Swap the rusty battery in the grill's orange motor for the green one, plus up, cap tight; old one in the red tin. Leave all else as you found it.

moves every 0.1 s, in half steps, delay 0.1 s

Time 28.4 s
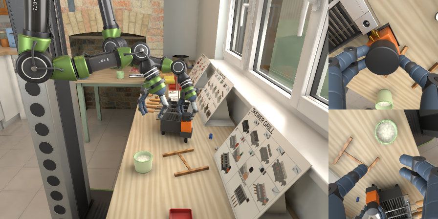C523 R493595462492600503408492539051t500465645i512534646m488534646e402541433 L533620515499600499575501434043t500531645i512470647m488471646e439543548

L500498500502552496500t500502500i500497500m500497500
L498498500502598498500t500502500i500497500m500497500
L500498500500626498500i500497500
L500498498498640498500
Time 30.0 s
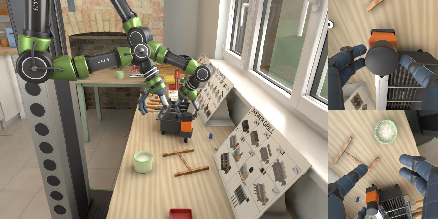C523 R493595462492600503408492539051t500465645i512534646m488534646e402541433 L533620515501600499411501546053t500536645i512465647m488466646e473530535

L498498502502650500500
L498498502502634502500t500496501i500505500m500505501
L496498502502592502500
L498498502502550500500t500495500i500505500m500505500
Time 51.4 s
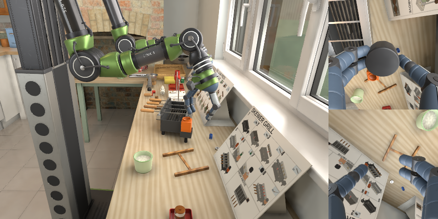C523 R536579433493600505423492563050t500466645i512533646m488533646e442542441 L556588556500600500594500466041t500530645i512472646m488471646e453540554

hold
R498498500
hold
hold
hold
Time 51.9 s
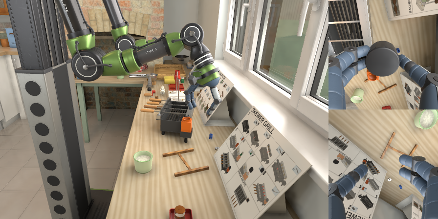C523 R537577435493600505421492561050t500466645i512533646m488533646e443541442 L555588556500600500594500466041t500530645i512472646m488471646e453540554

hold
R496500498
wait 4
B502502502
B504506504
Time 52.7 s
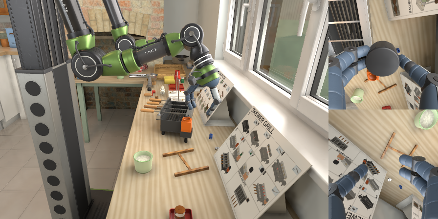C523 R537577435493600505421492561050t500466645i512533646m488533646e443541442 L555588556500600500594500466041t500530645i512472646m488471646e453540554

B506510508
B509515511
B512520514
B514524517
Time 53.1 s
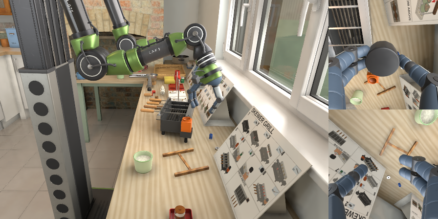C523 R541577441493600505420491559050t500466645i512533646m488533646e447541446 L557588562500600500595500468041t500530645i512472646m488471646e454540559

B516528520
B519532523
B521536526
B523540529
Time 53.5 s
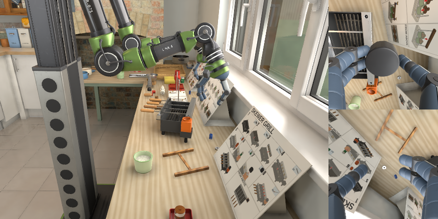C523 R551577461493600505417491555050t500466645i512533646m488533646e457541461 L560588583500600500596500473041t500530645i512472646m488471646e458540573

B524544531
B526547533
B528549536
B530552538
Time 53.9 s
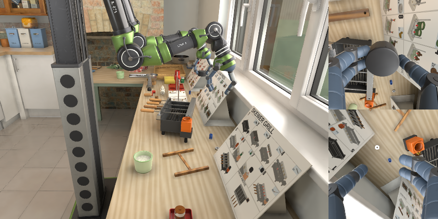C523 R567577498492600504411491545050t500466645i512533646m488533646e475541491 L563588620500600500599500484041t500530645i512472646m488471646e463540603

B531555540
B532558541
B533560543
B534561544
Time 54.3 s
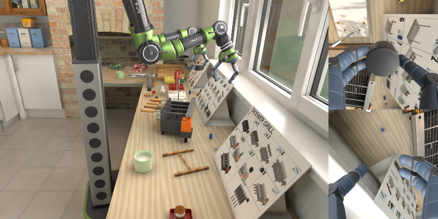C523 R580577542492600503406491534050t500466645i512533646m488533646e490541525 L561588663500600500600500496041t500530645i512472646m488471646e464540634

B534563545
B535564545
B536565546
B536565546
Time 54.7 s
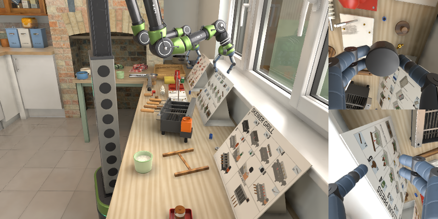C523 R588577593492600502403491521050t500466645i512533646m488533646e502541564 L553588710500600500600500510041t500530645i512472646m488471646e460540668

B536565547
B536565547
B535565546
B535564545
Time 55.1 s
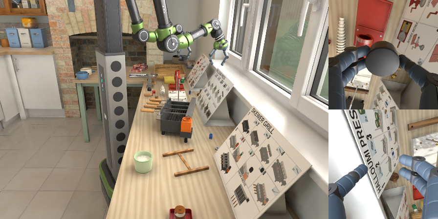C523 R589577647491600500401491507050t500466645i512533646m488533646e508541605 L538588758500600500597500524041t500530645i512472646m488471646e452540703

B534562545
B534561544
B533559542
B532557541
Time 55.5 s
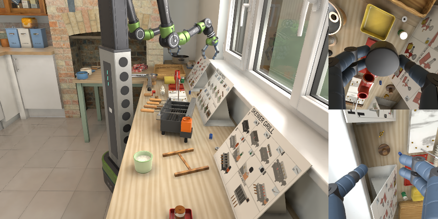C523 R583577697492600499401491494050t500466645i512533646m488533646e508541644 L517588800500600500593500537041t500530645i512472646m488471646e439540734

R500498497 B530555540
L499496496500500500500 B529552537
B528549535
B527546533
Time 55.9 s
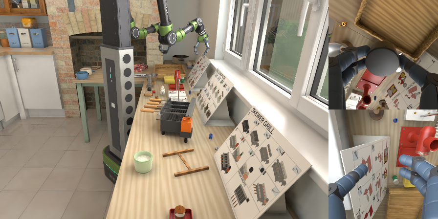C523 R574577735492600498402491483050t500466645i512533646m488533646e505541670 L497588831500600500589500546041t500530645i512472646m488471646e429540753

B525543531
L500498497 B522540528
B520536526
B518531523
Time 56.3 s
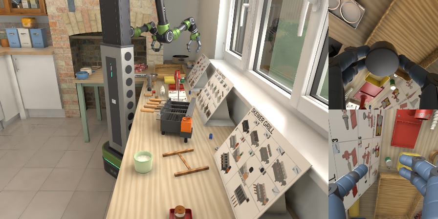C523 R560577773492600497404491473050t500466645i512533646m488533646e498541703 L474588859500600500583500555041t500530645i512472646m488471646e413540777

B516527520
B514523517
B511519514
B509515511
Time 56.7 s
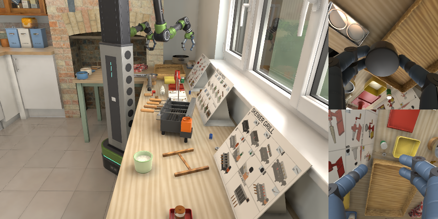C523 R551577792492600497406492467050t500466645i512533646m488533646e494541718 L460588874501600500580500560041t500530645i512472646m488471646e405540787

B506511507
B504506504
hold
hold
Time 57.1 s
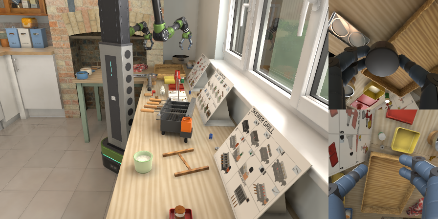C523 R548577799492600497406492466050t500466645i512533646m488533646e493541722 L455588879501600500579500562041t500530645i512472646m488471646e403540790

hold
hold
hold
hold
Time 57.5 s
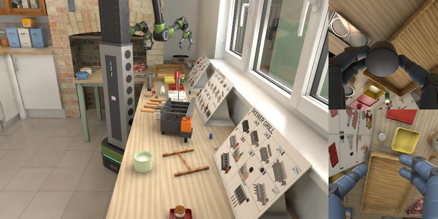C523 R548577798492600497406491466050t500466645i512533646m488533646e493541722 L456588878500600500579500562041t500530645i512472646m488471646e403540790

hold
hold
hold
R500518496
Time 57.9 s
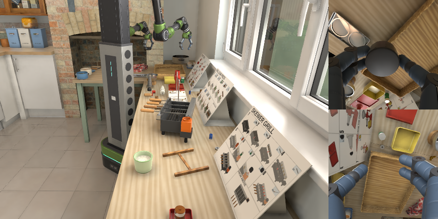C523 R548577799492600497406492466050t500466645i512533646m488533646e493541722 L455588878500600500579500562041t500530645i512472646m488471646e403540790

R497540495
R493576493
R492604491
R491628489
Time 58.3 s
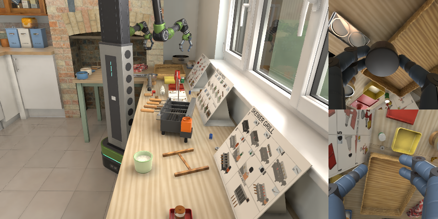C523 R548583798492600497406491466050t500466645i512533646m488533646e492542721 L455588878500600500579500562041t500530645i512472646m488471646e403540790

R491642489
R490648487
R490650487
R490642487
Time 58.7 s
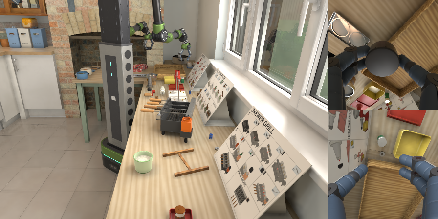C523 R547604797492600496406491466050t500466645i512533646m488533646e490542718 L455588878500600500579500562041t500530645i512472646m488471646e403540790

R491630489
R492604491
R493576493
R494544494
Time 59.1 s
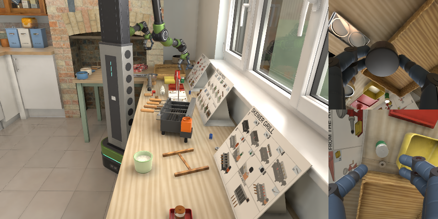C523 R545628795492600497406491466050t500466645i512533646m488533646e492542721 L455588878500600500579500562041t500530645i512472646m488471646e403540790

hold
hold
hold
hold
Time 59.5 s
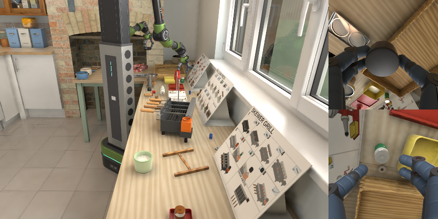C523 R545632795492600497406491466050t500466645i512533646m488533646e492542722 L455588878500600500579500562041t500530645i512472646m488471646e403540790

hold
hold
R500498500
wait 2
R499516498t500501500
R499534498t500505499i500497500m500497500 Li500522493m500522494
R499548498t500501500i500499500m500500501
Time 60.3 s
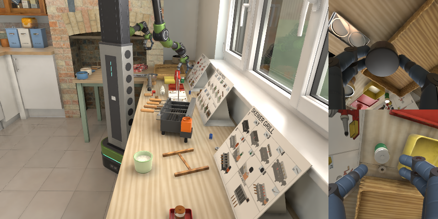C523 R545633795492600497406492466050t500466645i512533646m488533646e492541722 L455588878500600500579500562041t500530645i512472646m488471646e403540790

R499552498t500505500i500496500m500496500
R499548498t500500501i500498500m500498500
R498542497t500503500i500497500m500497500
R499528498t500502500i500498500m500497500
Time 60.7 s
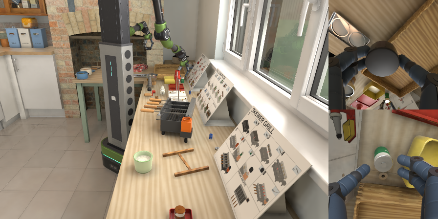C523 R545642795492600497406491466043t500470645i512530646m488530646e495540727 L456588878500600500579500562041t500530645i512472646m488471646e403540790

Rt500511500i500490500m500489500
Rt500511500i500489500m500488500
Rt500501500i500499500m500499500
Rt500504498i500497499m500497499
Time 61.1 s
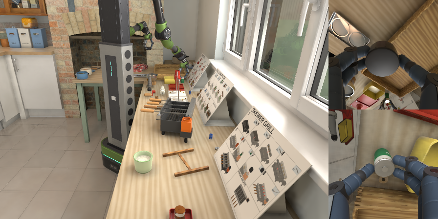C523 R545644795492600497406491466028t500478646i512523647m488522647e496539728 L455588878500600500579500562041t500530645i512472646m488471646e403540790

Rt500508497i500495498m500495498
Rt500512497i500491498m500491498
R499494498t500510497m500492498
R499478498
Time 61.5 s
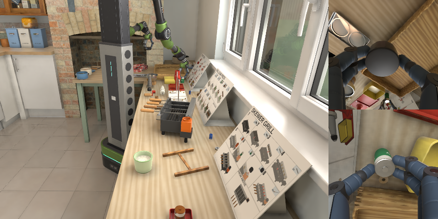C523 R545644795492600497406491466025t500480645i512522646m488521646e496539728 L456588878500600500579500562041t500530645i512472646m488471646e403540790

R499456498i500492498
R499434498
R498420497
R499406498
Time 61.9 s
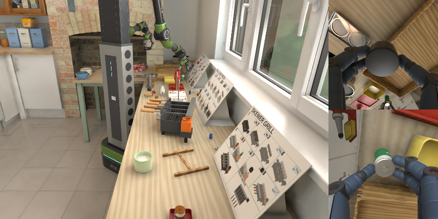C523 R545636795492600497406492466025t500480645i512522646m488521646e493541723 L455588878500600500579500562041t500530645i512472646m488471646e403540790

R499394498
R499374498
R499352498
R499338498
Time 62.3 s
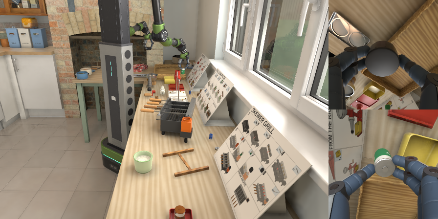C523 R545617795492600497406492466025t500480645i512522646m488521646e490543717 L455588878500600500579500562041t500530645i512472646m488471646e403540790

R499330498
R498328497
R498328497
R499332498
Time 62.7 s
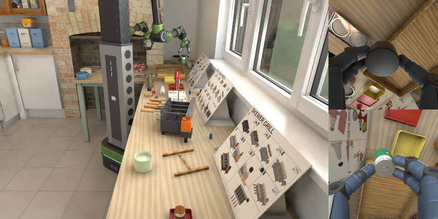C523 R545590795492600498406492466025t500480645i512522646m488521646e489543716 L455588878500600500579500562041t500530645i512472646m488471646e403540790

R499344498
R499372498
R499406498
R499444498
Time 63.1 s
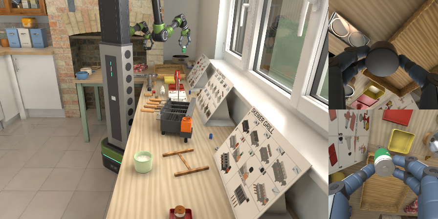C523 R545568795492600497406492466025t500480645i512522646m488521646e492542721 L456588878500600500579500562041t500530645i512472646m488471646e403540790

R499470498
hold
hold
hold
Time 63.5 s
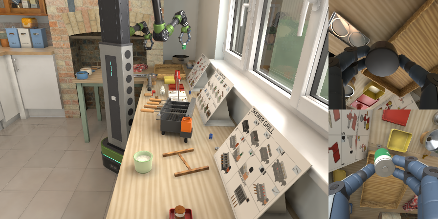C523 R545564795492600497406492466025t500480645i512522646m488521646e492541722 L455588878500600500579500562041t500530645i512472646m488471646e403540790

hold
B499499499
B497496497
B494491493
B491485489
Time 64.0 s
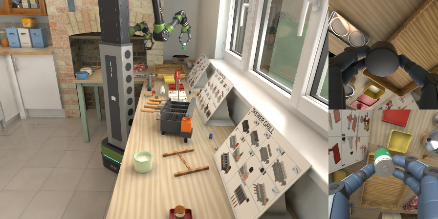C523 R546564793492600497406492467025t500480645i512522646m488521646e493541719 L457588877501600500579500561041t500530645i512472646m488471646e404540788

B488480485
B485475482
B482471479
B479467475
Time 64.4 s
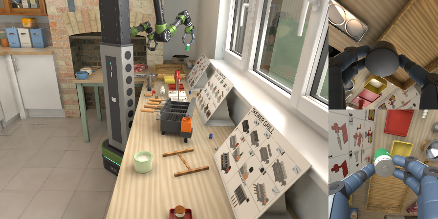C523 R555564774492600497404492472025t500480645i512522646m488521646e498541704 L471588863500600500582500557041t500530645i512472646m488471646e413540778

B477463472
R499498496 B474459469
B472456467
B469453464
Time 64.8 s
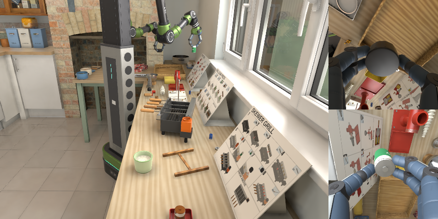C523 R565564748492600498403492479025t500480645i512522646m488521646e502541686 L489588843500600500587500550041t500530645i512472646m488471646e422540765

B467450461
B465447459
B464444458
B462442456
